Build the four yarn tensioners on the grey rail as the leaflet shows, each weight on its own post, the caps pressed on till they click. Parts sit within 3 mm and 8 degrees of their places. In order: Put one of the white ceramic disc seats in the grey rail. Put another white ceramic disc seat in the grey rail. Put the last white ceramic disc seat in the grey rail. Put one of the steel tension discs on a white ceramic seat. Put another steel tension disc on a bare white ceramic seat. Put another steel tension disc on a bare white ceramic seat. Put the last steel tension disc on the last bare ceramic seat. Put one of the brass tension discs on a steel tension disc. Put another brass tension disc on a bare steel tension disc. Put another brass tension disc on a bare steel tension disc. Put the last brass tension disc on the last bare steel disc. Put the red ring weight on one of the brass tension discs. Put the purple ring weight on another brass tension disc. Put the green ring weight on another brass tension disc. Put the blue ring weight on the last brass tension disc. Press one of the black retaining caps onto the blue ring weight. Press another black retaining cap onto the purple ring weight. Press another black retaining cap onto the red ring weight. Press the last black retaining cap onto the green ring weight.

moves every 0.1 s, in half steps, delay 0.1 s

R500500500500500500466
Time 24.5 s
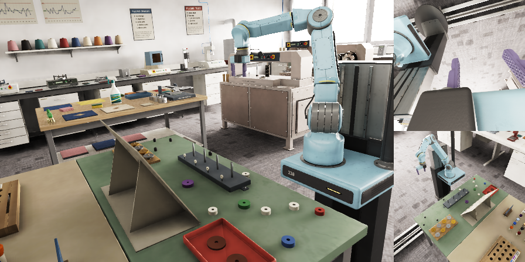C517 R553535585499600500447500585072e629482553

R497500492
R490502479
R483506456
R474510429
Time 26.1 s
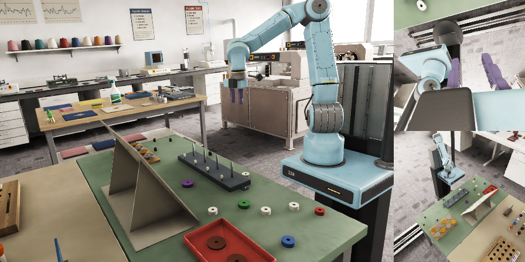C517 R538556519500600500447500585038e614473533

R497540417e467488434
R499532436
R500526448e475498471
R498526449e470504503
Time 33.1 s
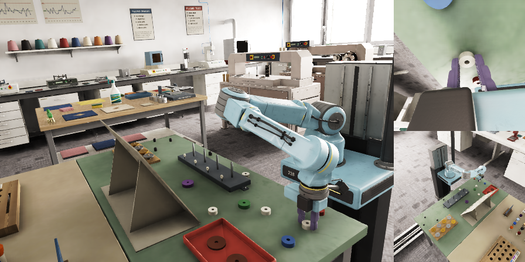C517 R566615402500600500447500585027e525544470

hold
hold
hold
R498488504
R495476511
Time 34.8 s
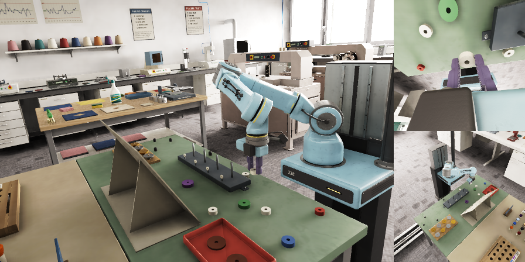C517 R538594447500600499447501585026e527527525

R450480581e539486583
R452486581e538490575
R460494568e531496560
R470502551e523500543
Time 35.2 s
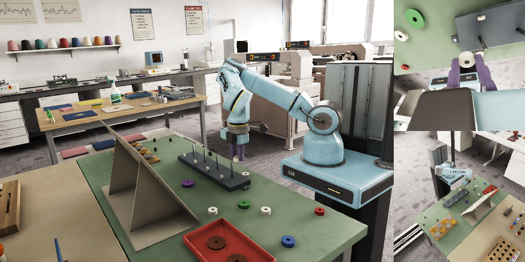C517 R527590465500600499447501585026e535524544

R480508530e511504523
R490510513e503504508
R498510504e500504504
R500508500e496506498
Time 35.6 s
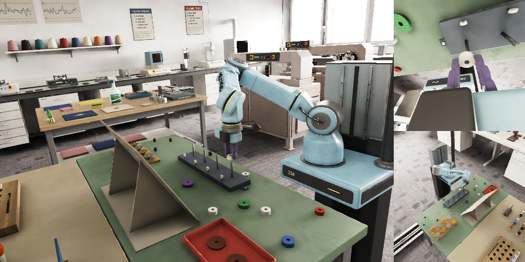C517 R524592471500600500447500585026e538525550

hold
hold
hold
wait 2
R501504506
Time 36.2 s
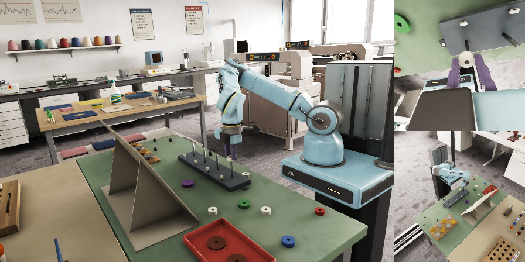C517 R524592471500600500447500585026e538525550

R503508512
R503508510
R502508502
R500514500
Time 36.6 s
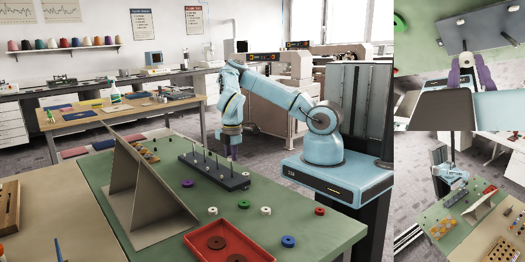C517 R524594472500600499447500585026e538526552

R500520500
R500528500
R500536500
R500542500
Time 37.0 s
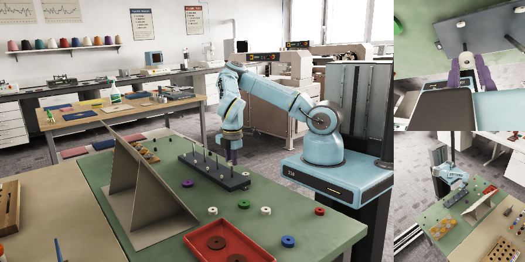C517 R524599472500600500447500585026e537528551

R502544500
R500540500e486530498
R500532500e488526499
R500522500e492516497
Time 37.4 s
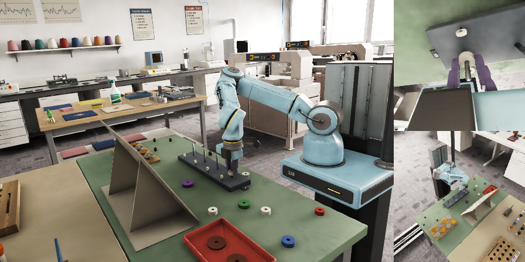C517 R524608472500600500447500585026e534534551

R500512500e496508500
R500504500
hold
hold
R500500500500500500510
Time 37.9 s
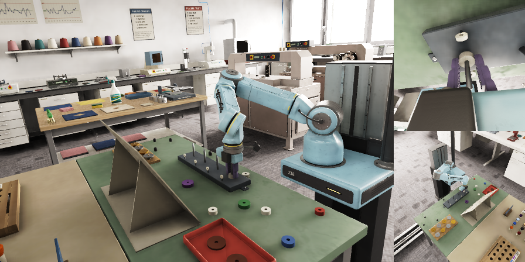C517 R524611472500600500447500585026e533536551

hold
hold
hold
R500500498
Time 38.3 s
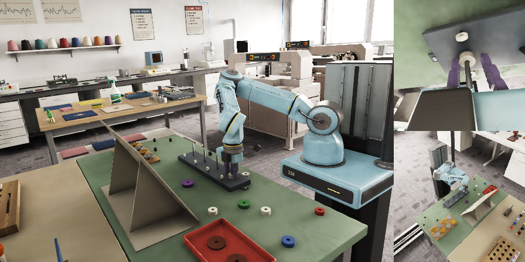C517 R524611472500600500447500585036e533536551

R502498496
R502486496
R502466498
R500444498
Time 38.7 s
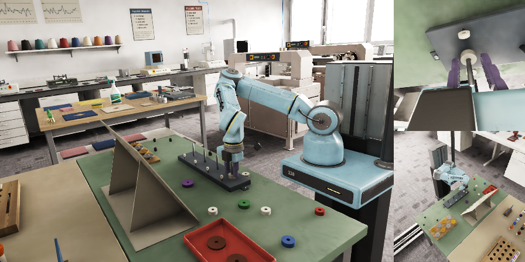C517 R525608472500600500447500585036e533535550

R503422492e521454494
R512428467e507460475
R526462433e481480439
R535496407e460500413
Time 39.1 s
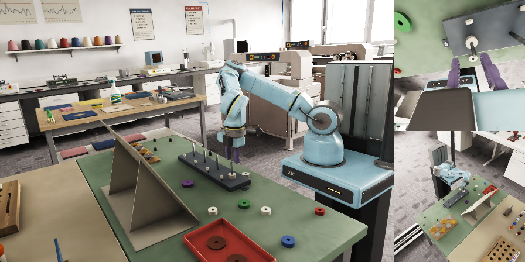C517 R527594467500600499447500585037e536526548

R537516402e455512402
R537526404e457520398
R537534406e462526397
R537538408e468530396
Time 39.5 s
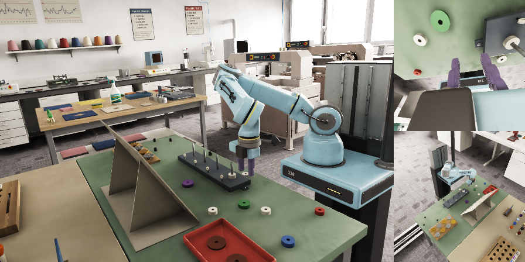C517 R535598445500600500447500585036e527528528

R537540410e474534394
R532538417e481534405
R526536433e489528420
R517528456e494522447
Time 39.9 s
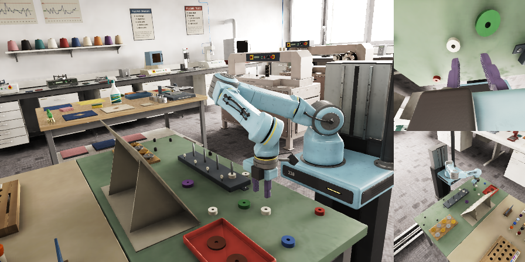C517 R543606426500600500447500585036e521535505

R509518477e495518473
R503512492
hold
hold
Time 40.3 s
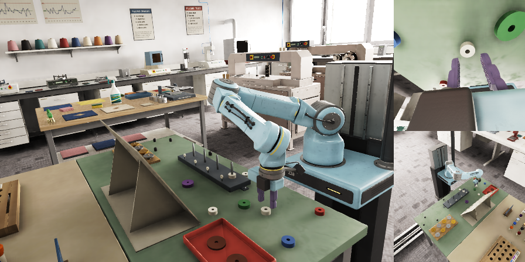C517 R545610421500600500447500585036e520539497

R500498500
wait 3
R494508497
R491518493
R493524495
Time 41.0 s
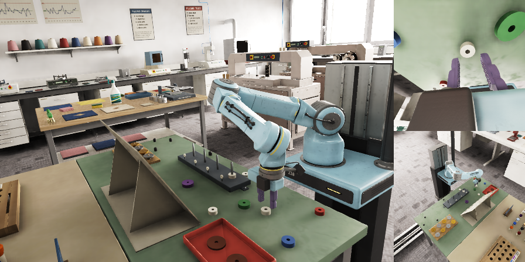C517 R544611421500600500447500585036e520539497

R498524498e501500490
R498516502e505488494
R497506506e504488500
R497502506e502492504
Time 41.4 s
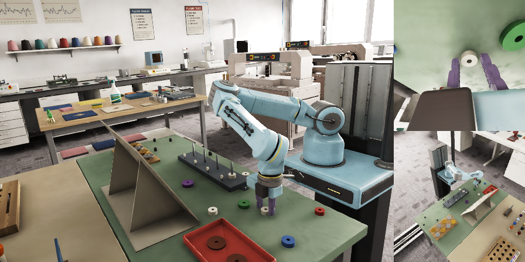C517 R543615420500600500447500585036e520540496

hold
hold
R500500500502500500484
hold
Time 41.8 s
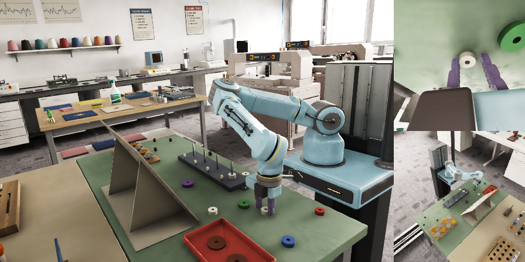C517 R543616421500600499447501585036e520539496

R500500500500500500500
hold
hold
hold
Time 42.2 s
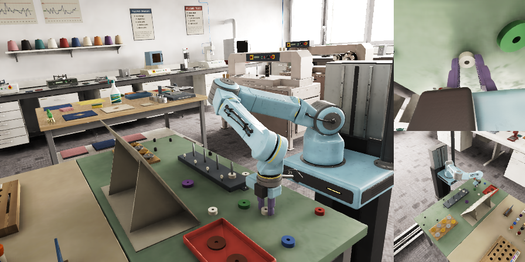C517 R543616421500600500447500585026e520539496

hold
R500500500500500500490
hold
hold
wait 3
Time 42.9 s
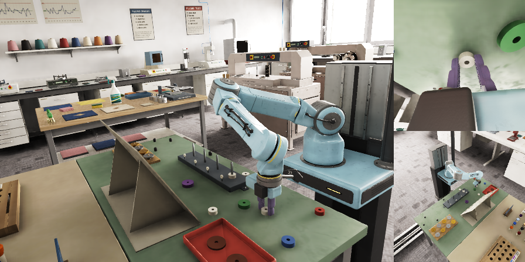C517 R543616421500600500447500585026e520539496

hold
R498484504
R495468511
R484454538
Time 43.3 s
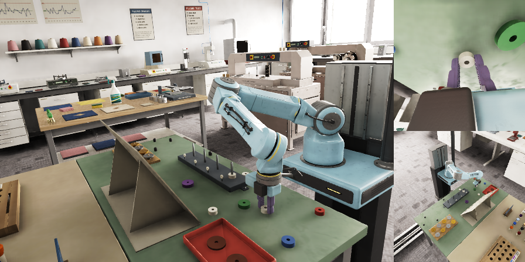C517 R542613422500600500447500585026e521538496

R472448567
R464448584
R461452590e526466604
R461454592e530470604
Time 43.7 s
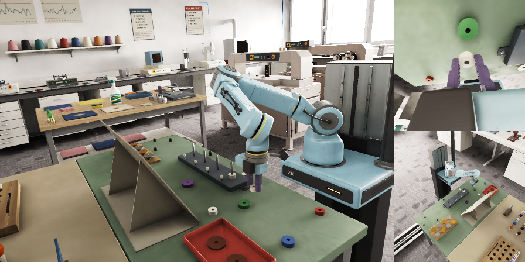C517 R536602437500600500447500585026e524529512

R461456592e537470599
R461460594e543472596
R461466594e548476592
R459470596e550480586
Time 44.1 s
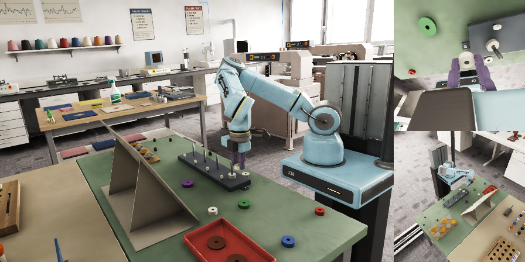C517 R527593458500600500447500585026e532523534

R459476596e551486580
R457484598e550492576
R459496596
R464510584
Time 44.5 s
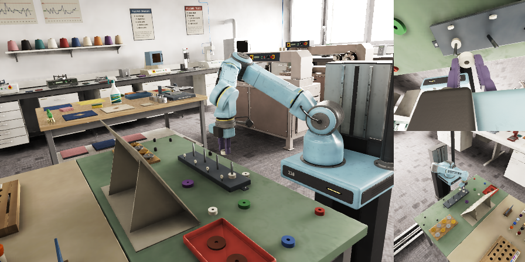C517 R518588479500600500447500585026e543519553

R474518566
R486518537
R492514515
R495512506
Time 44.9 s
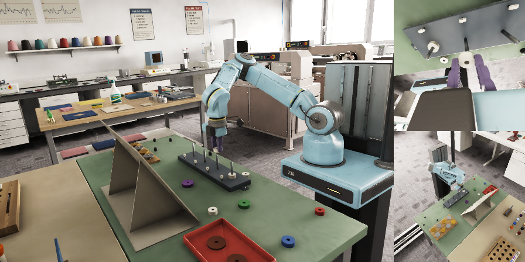C517 R513592491500600500447500585026e549521562

R500508502
R500504500
hold
hold
hold
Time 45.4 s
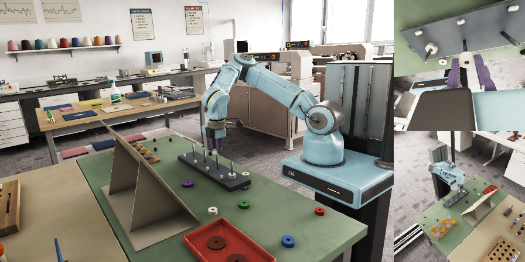C517 R512593491500600500447500585026e549522562

hold
R500506500
R500512500
R500516500
R500518500
R500526500e489522505
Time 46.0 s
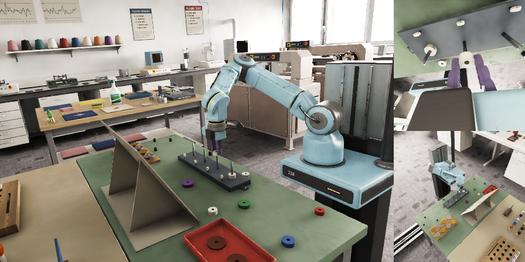C517 R512595491500600500447500585026e548523562

R500536500
R500542500
R500544500
R500540500
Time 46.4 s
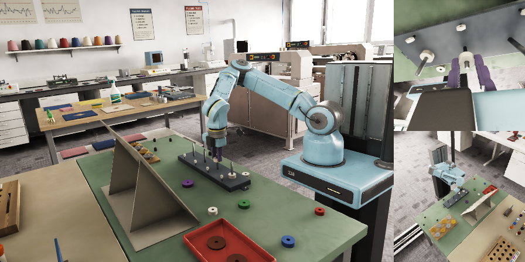C517 R512603491500600500447500585026e545528563

R500532500
R500520500
R500512500
R500506500
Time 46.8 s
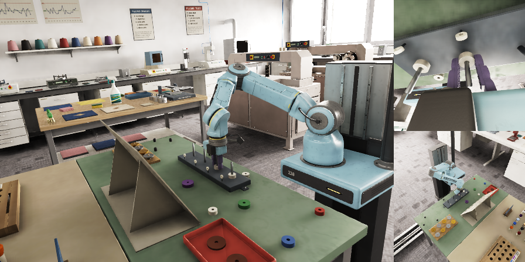C517 R512610491500600500447500585026e543532563

hold
hold
R500502500500500500510
hold
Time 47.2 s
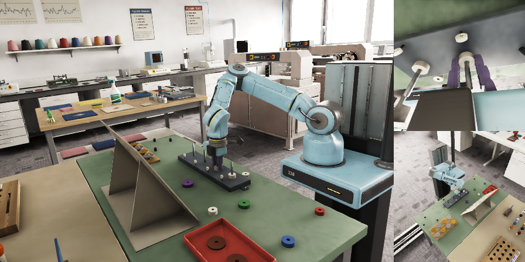C517 R512611491500600500447500585026e542532563

hold
R500500500
R500498498
R502498496
R502488496
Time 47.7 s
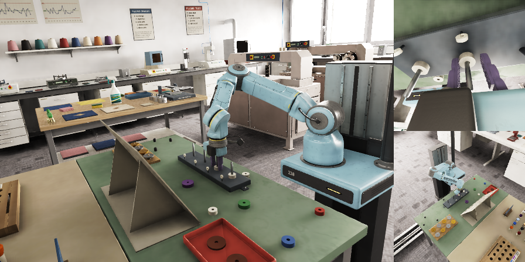C517 R512611491500600500447500585036e542533562

R502472498
R500448500
R498424500e526458501
R517422494500500500503e528458501
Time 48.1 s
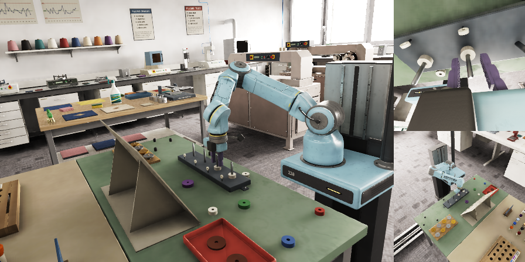C517 R513604491500600500447500585036e544528562

R550440482
R574472470
R582508467
R578540469
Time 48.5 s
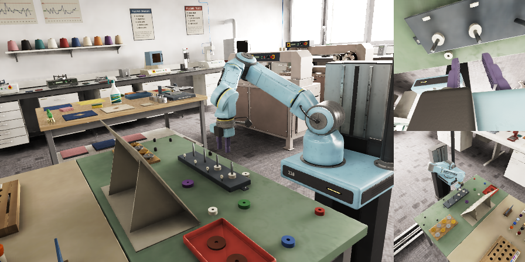C517 R522592487499600500447499585039e550520562

R565562473e465536488
R551568480e459544487
R534560488
R519542492
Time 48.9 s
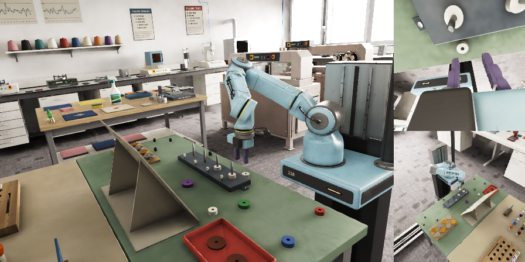C517 R537603481500600500447500585039e543526559

R508526497
R502512498
R500504500
hold
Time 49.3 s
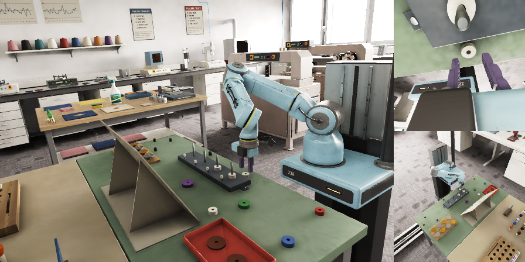C517 R539610480500600500447500585039e540530557

R500500500
hold
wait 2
R498510500
R494520499
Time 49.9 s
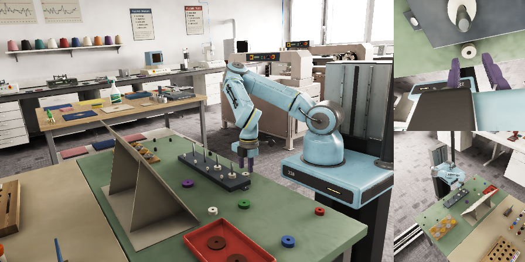C517 R539610480500600500447500585039e540530557

R494524499
R498524502
R500516504
R497506506
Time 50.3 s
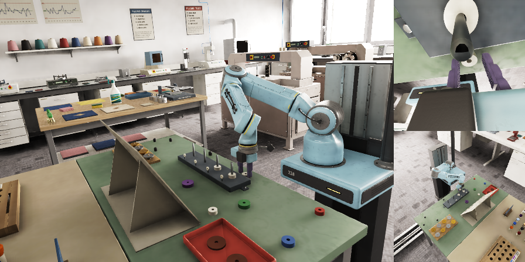C517 R538615481500600500447500585039e538533556

hold
hold
R500500500500500500481
hold
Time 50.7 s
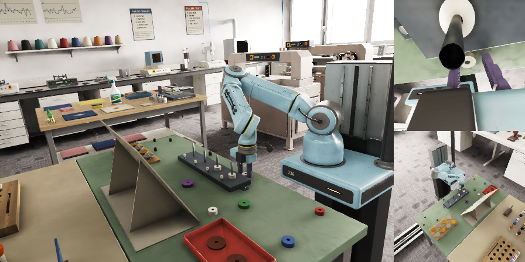C517 R538616481500600500447500585038e538533557

hold
hold
hold
hold
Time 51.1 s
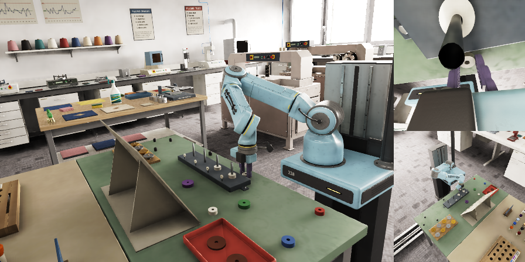C517 R538616481500600500447500585027e538533557

R500500500500500500490
hold
hold
hold
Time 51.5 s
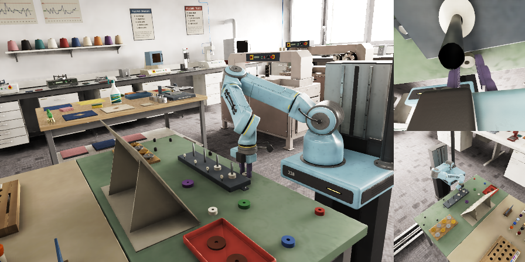C517 R538616481500600500447500585026e538533557

hold
R500488500
R498472502
R491448509
R480430516e542458523
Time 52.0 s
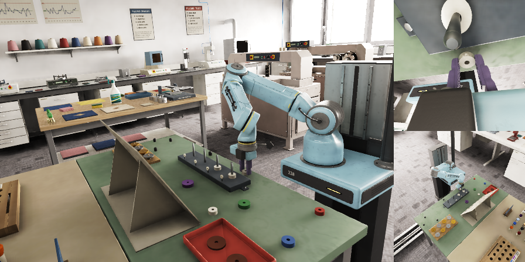C517 R538611482500600500447500585026e539531557

R465424526e549458530
R451430537e551460530
R440444547e545470529
R433456555e537482526
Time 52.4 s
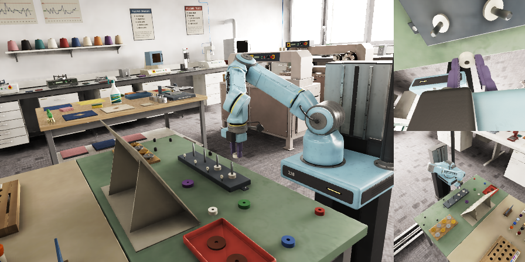C517 R529595488500600500447500585026e549522563

R429468558e530490522
R425478558e518496514
R425490558e509504511
R427500558
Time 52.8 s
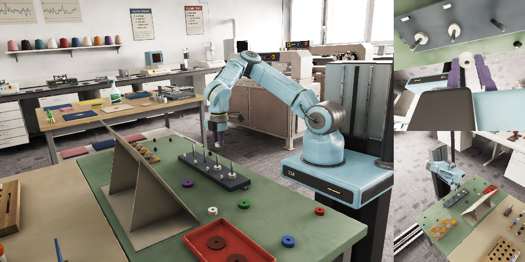C517 R513589501500600500447500585026e556519568

R442510548
R458516533
R476516517
R489514507
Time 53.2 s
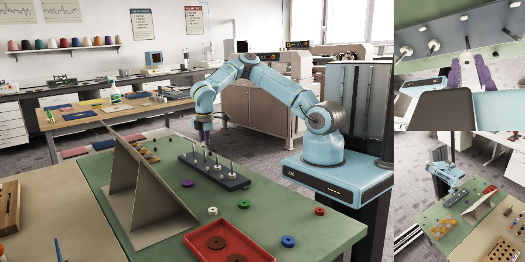C517 R501591510500600500447500585026e555522569

R498510502
R500508500
hold
R500502500
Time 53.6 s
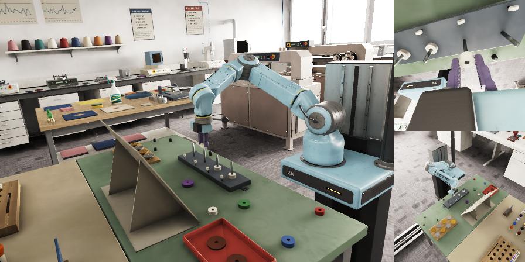C517 R501593510500600500447500585026e555523569

hold
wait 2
R500506500
R500512500
R498516500
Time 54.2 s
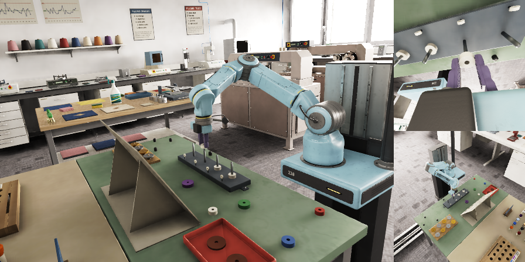C517 R501594510500600500447500585026e554523569

R500518500
R500526500
R500534500
R500542500e487532509
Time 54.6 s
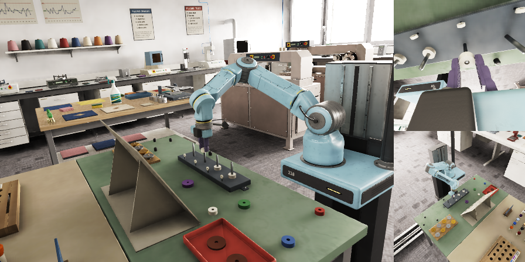C517 R500599510500600500447500585026e553526570

R500544500
R500540500
R500532498
R500522500
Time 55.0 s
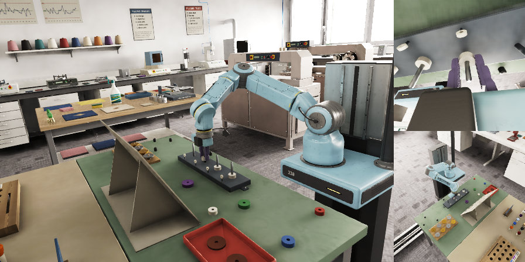C517 R500608510500600500447500585026e550532571

R500514500
hold
R500502500
hold
hold
R500500500
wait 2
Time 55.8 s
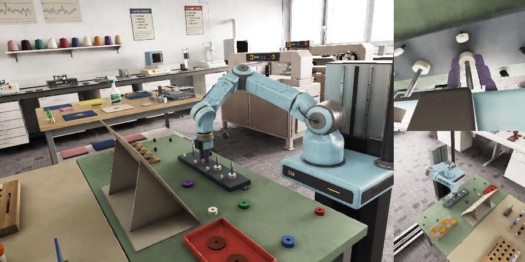C517 R500611510500600500447500585026e549534571

hold
R500500500500500500510
hold
hold
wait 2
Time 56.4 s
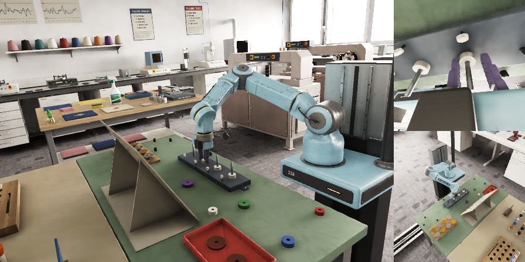C517 R500611510500600500447500585037e549534571

R502500498
R502492496
R502474496
R500452498
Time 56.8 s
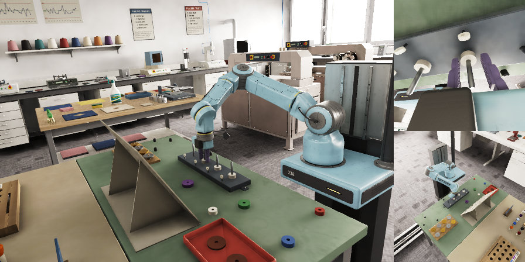C517 R501609510500600500447500585037e549533571

R500428498
R500424480
R503450442
R502480412e459494451
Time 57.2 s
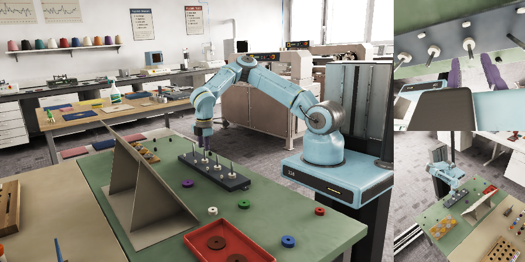C517 R501595506499600500447500585037e553524568

R503498400e448508446
R505508400
R505514400
R505518400
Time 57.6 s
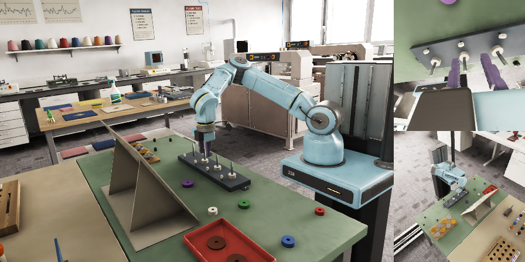C517 R502595484500600500447500585037e542524556

R503520402
R503520400
R503522402e455526422
R505524402e459530421
